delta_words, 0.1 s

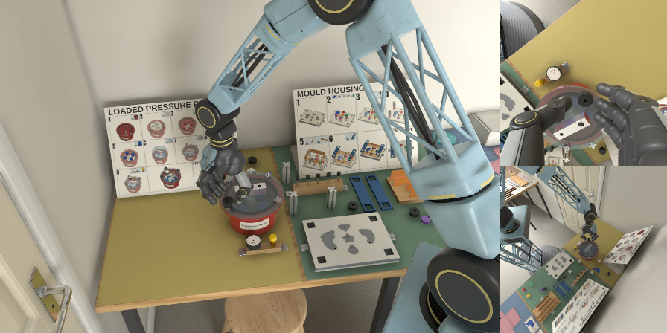R -96 811 865, 1 100 0, -88 1 47, 40, tips 0 -32 176, 30 30 178, 0 31 178, -30 30 178. Camera 974, -3 64 77, 100 4 0

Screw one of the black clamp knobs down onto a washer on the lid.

R away 1 ccw 26 open 1t500500500i500501500m500500500r500501500
